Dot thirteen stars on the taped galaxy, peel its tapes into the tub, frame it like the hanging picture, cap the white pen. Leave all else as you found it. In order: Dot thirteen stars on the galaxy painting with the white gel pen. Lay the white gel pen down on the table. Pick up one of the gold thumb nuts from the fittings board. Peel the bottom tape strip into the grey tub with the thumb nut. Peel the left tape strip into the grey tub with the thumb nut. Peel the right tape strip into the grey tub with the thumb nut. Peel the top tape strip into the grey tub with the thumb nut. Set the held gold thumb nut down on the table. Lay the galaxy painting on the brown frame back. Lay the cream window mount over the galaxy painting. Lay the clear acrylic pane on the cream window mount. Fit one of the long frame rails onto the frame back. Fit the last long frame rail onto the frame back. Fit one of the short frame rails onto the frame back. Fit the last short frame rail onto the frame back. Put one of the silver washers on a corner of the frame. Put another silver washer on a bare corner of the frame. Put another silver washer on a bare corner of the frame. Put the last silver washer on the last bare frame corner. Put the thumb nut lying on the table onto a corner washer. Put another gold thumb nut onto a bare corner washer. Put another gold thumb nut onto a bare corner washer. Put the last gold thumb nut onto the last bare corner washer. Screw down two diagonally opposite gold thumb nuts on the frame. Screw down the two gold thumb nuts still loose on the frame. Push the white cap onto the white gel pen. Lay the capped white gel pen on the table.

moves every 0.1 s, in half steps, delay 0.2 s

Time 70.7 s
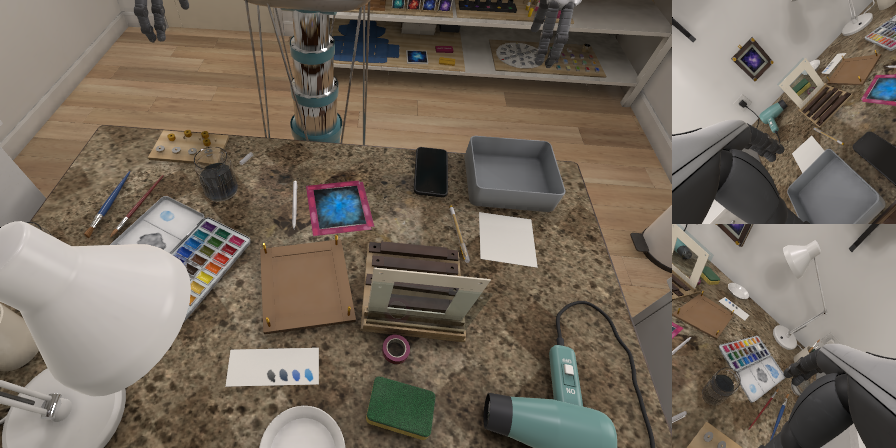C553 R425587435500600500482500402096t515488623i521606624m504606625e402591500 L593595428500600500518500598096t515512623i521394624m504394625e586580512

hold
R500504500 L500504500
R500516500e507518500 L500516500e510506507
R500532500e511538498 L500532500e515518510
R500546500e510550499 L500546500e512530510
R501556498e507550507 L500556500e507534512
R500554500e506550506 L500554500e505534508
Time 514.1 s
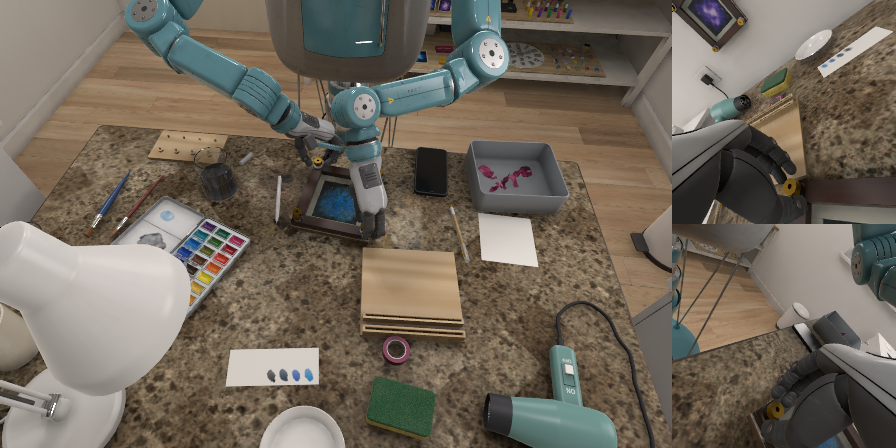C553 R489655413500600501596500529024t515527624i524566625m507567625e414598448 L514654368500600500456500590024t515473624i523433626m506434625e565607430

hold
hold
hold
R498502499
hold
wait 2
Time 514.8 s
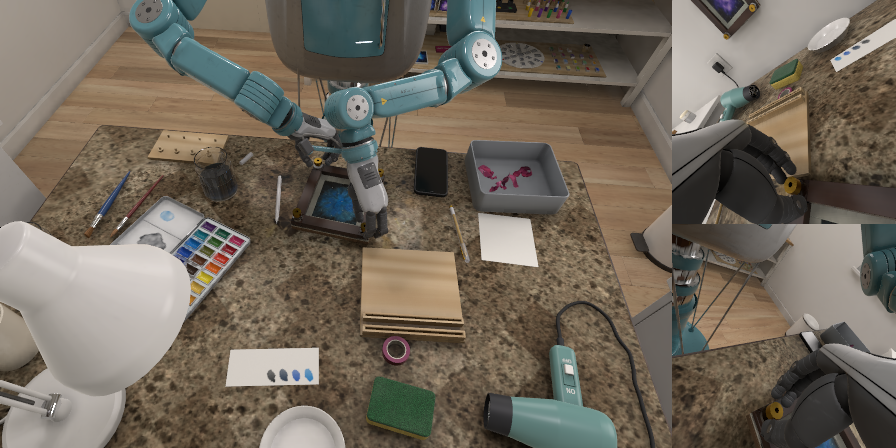C553 R489655413500600501595500531024t515527624i524566625m507567625e414598448 L514654368500600500454500589024t515473624i523433626m506434625e564607430

R499500502500502500500t500504500i500495500m500495500 L498500499500502500500t500496500i500506500m500505500
R499500502500504500500 L498500499500504500500
R499500502500506500500t500504500i500494500m500495500 L498500499500506500500t500496500i500506500m500505500e508494495
R500500500500506500500t500504500i500494500m500495500 L500500500500506500500t500496500i500506500m500505500
R500500500500508500500i500494500m500495500 L500500500500508500500i500506500m500500499
R500500500500516500500t500504500i500499499m500495500 L500500500500516500500t499496500i500503499m500499499
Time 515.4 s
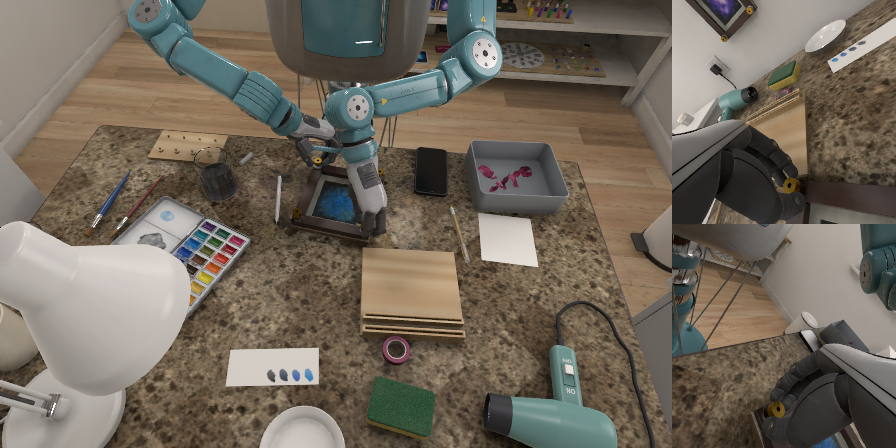C553 R489655413500600501596500528016t515531624i524561626m507562625e413598448 L513654368500600500456500590016t516469624i523439626m506438625e565607430

R498502499499546502500t500502500i499497499m500499500 L500502500500546500500t500498500i500503499m500502500
R498502499499578502500t501507498i499495498m499497498 L502502501500576500500t500494498i499505498m500505499
R499502502500592500500t501511496i498492498m499495497 L504500500502592501500t501493497i499506498
R499502502500594500500t502513495i498492497m499493496 L504500500502596501500t500491497m500505498e577476500
R500500500500594500500t502512496 L503500499501596503500t499491497i499506498m500505498
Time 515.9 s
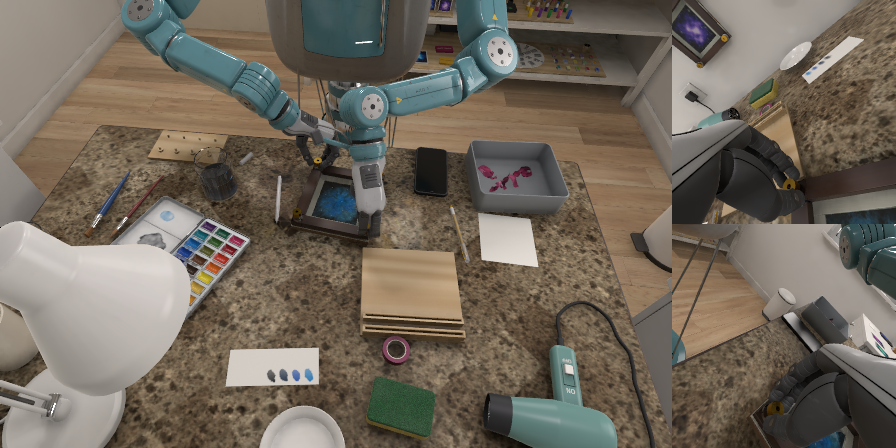C553 R489655413499600500599501487011t515533624i524558626m506559625e405598454 L513654368501600500496500600010t516466624i524442626m506440625e578606430

R501500498498596499500 L504500498501594503500t499490497m499506498
R501498498498592499500t503511497i499493498 L504500498500590500500t499488496i499506498
R501498498498588499500 L505500496500586500500e508464484
R501498498498584499500 L506500494502582501500m500506497
R501498498500584500500 L504500493501582503500m500507497
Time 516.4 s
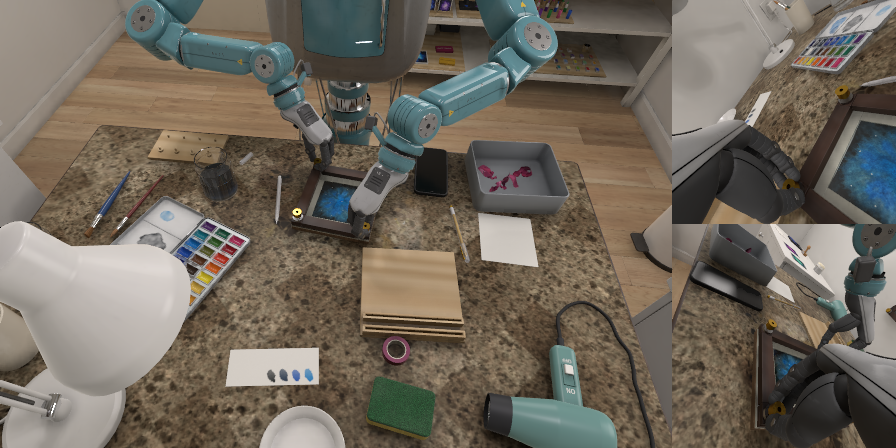C553 R489655414500600501556501417009t514534624i524557625m506558625e408610460 L514654368501600501572499569008t517465624i524444625m506441625e587598428

R501500498500582500500 L503498495499582502500
R500500500500582500500 L502498494499582502500
R500500500501576503500 L500498496500576500500
R501500503501548503500 L498498499500548500500
L500498500500518500500
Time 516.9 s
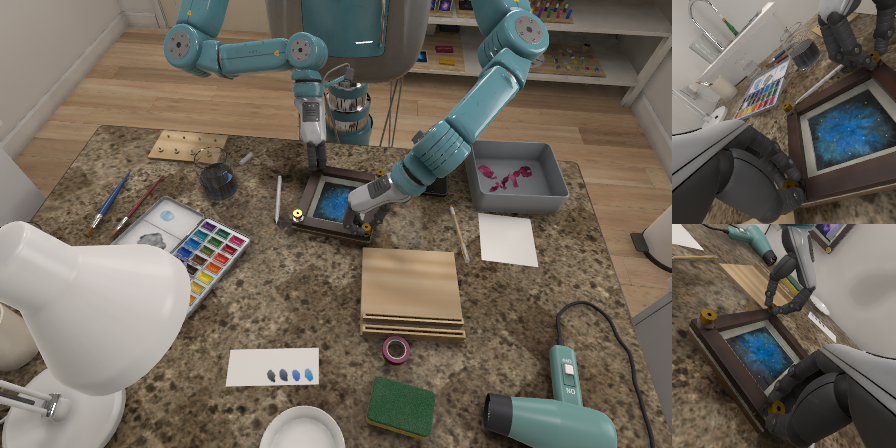C553 R490655413501600500492500400008t514535624i525558626m506558625e422619461 L514654367501600500600499509008t517465624i524444625m506441625e577595424

L500498500500504500500t497491497i499504499m500506498
R499500502502500501500 Lt497493498i499503499m500505498
Lt497491498i499504499m500506498
R500500500t502508498i498494498m500496499 Lt498493498i499503499m500505498
R502500501502496501500t501503499i499498499m500499499 L501500498500498500500t500497499i500501499m500502499
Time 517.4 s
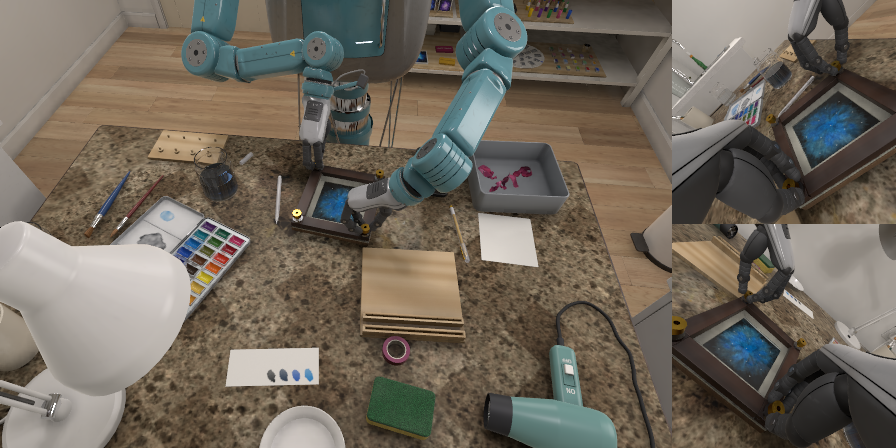C553 R489655413500600499471499404008t514535624i525558626m506558624e429622461 L514654367500600500599500487008t516466624i524444625m506440625e569593423

R503500499502494501500t500499500i500501500m500501500 L499500497500494500500t500500499i500499500m500499500
R503500499502492501500t500499500i500501500m500501500 L499500497500492500500t500501500i500499500m500499500
R500500500500486500500t500498500i500502500m500502500e484490495 L501500498500486500500t500502500i500498500m500498500
R500500500500458500500t500498500i500502500m500502500 L501500498501458498500t500502500i500497500m500498500
R498500499500430500500t500495500i500507500m500506500 L500500500501430498500t500505500i500493500m500495500
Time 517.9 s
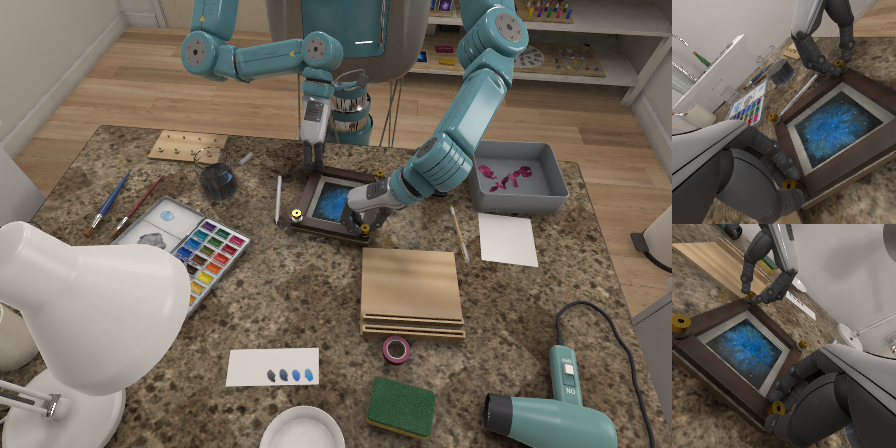C553 R490655413500600500475500403012t514533624i525560626m506560625e427621460 L514654367500600500600500492011t517467624i525443625m506439626e571594423

R500500500500416500500t501495500i499507499m500506500 L501500503500418500500t499504500i500491499e582504517
R500500500501416498500i499505499m500504500 L500500504499416502500i499492499
R498498499501418498500i499501499 L498500503499416502500t499502500i499497500e538508515
R498498499500418500500m501500500 L496500502501418503500
R498500499500418500500i500499500 L497500501500418500500i500502501
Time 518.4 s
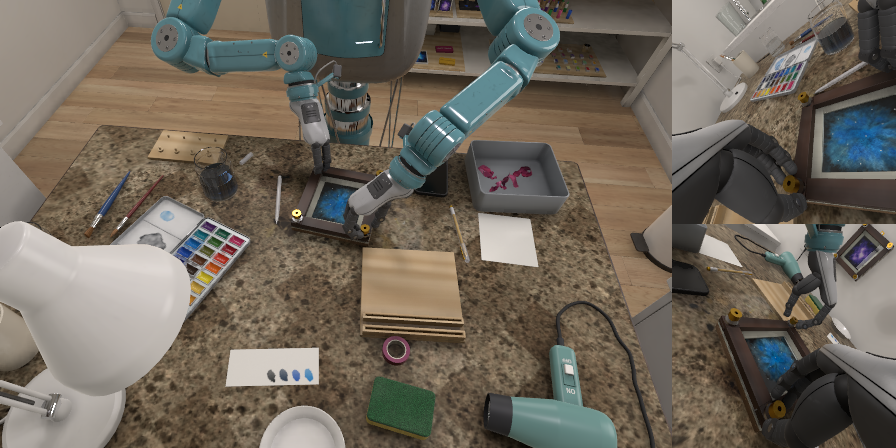C553 R490655413500600500539500408024t515528624i524567625m506566625e410611460 L514654367501600500585499553024t516471624i524432625m506433626e587596427

R498500499501414498500 L500500500500412500500
R498500499501408498500e486438467 L499500497500408500500i500501500
R499498497501408498500 L498500499498406499500
R499498497500410500500 L498500499498408499500
R499500497500408500500 L500500500498406499500
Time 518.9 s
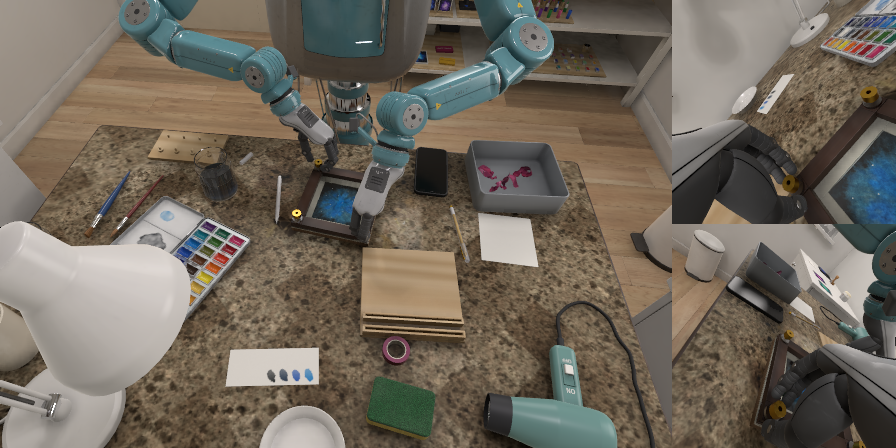C553 R489655413499600500593500463024t515527624i524566625m507566625e405597454 L514654367500600501522499598024t516473624i524434626m506433626e581602429

R501500498500406500500 L501500498501404498500e410504496
R503498499501430498500 L500502500501430498500
R502498501501468498500 L499500502499468497500
R502500501500492500500
hold
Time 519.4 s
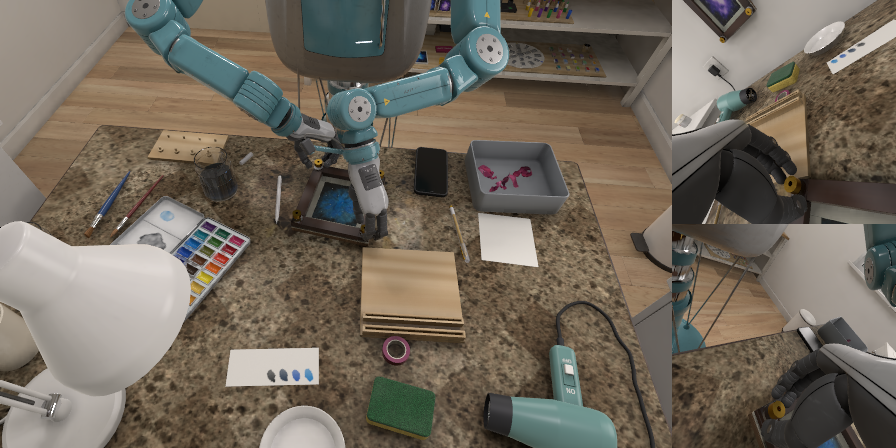C553 R489655412500600500595500531024t515527624i524566625m507566625e414596447 L514654367500600500453500588024t516473624i524434625m506433626e565604428

R500500500i500501500 Li500501500m500502500
R500500500500502500500t500503500i500497500m500496500 L499500497502502501500t500497501i500505500m500506500
R501500498500504500500 L498500496502504501500
R501500498500506500500t500503500m500496500 L499500494500506500500t500496500i500505500m500506499
R500500500500506500500t500503500i500497500m500496500 L499500497500506500500t500494500i500505500m500506500
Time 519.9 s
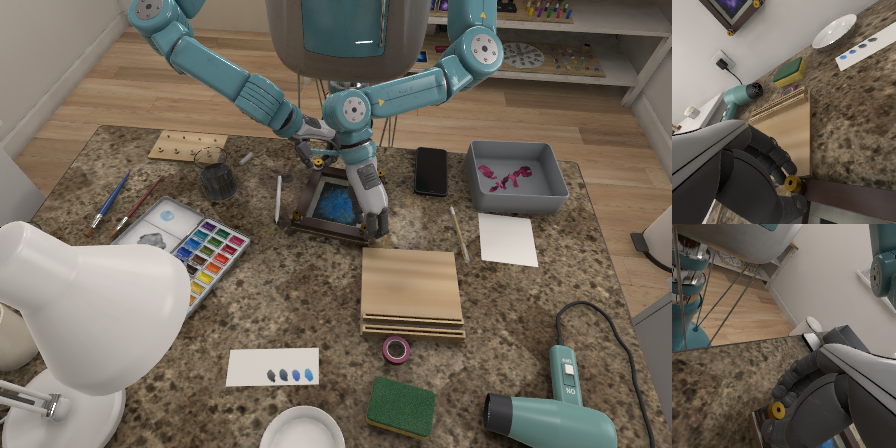C553 R490655413500600500594500534021t515529624i524565625m507564625e415596446 L514654367500600500451500587020t516472624i524437625m506437626e564604428

R499500502500508500500i500497500m500496500 L500500500500508500500i500505500m500505500
R500500500500512500500t500503500i500497500m500496500 L499500502500512500500t499495500i500506500m501500500
R500502500500536500500t500503500i500496500m500495500 L501502503500536500500t500496498i499502499m500502498
R499502502499570502500t500499500m500501500e456492524 L502502501500570500500t500491497i499504498m500505497
R498500503500588500500t500501500i500501500m500499500e451504535 L502502501500590500500t501490496i498504497m500507497
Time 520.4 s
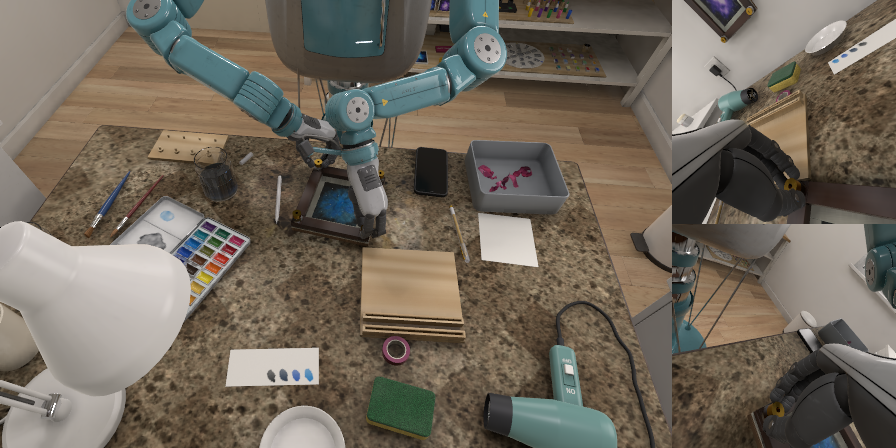C553 R490655412500600500597500524013t515532624i524561625m507559625e412596448 L513654367500600500460500592011t515467625i524442626m506441626e568604428

R500500504501592498500t501507498i499499499m499496498e467540548 L502500501502592501500i499505498
R499500502501594498500t501512497i499496498m499493497e486560548 L501500503502594501500t500490497i499506498
R498500499500596500500t501513496i499495498m499492496 L502500504501596503500t499488496i499507498m499507497
R500500500497594501500m500491497 L503500502501592503500
R500500500498588499500 L502500501501586503500e516462486
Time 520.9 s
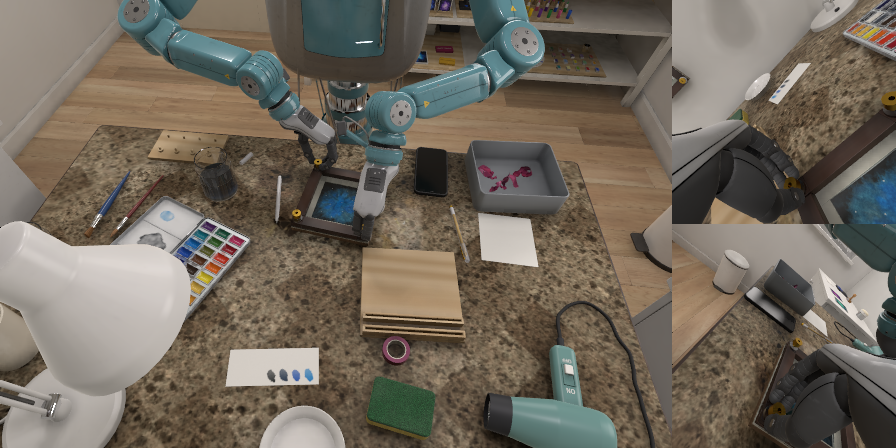C553 R489655413500600501585501447010t515534624i523558624m506559625e405605458 L514654367501600500539499592009t517465624i524442625m507442625e586600429

R500498500500584500500m500493497 L501500498500582500500
R500500500500582500500 L503498499500580500500
R500500500500582500500 L503498499502580501500
R500500500500580500500e568532491 L501500498500582500500
R500500500499580502500 L501500498500582500500
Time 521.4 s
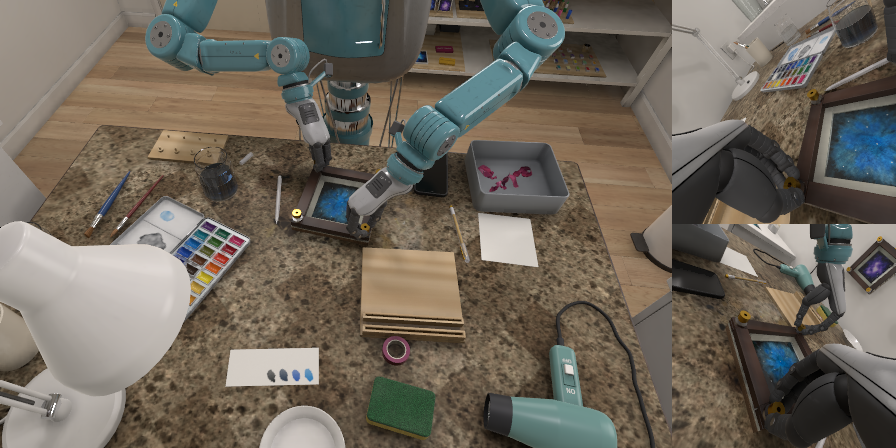C553 R489655413500600500530500405009t515534624i523558624m507559626e413615462 L514654367501600500589499546008t516465624i524442625m506443625e586594426

R502500501501566503500e564518489 L500498500500566500500
R501500503502536501500t501509497i499496499 L499498502502536501500
Rt501507498m499493497
Rt501506499i499497500m499494498 Lt498493498i499505498m500504498
hold
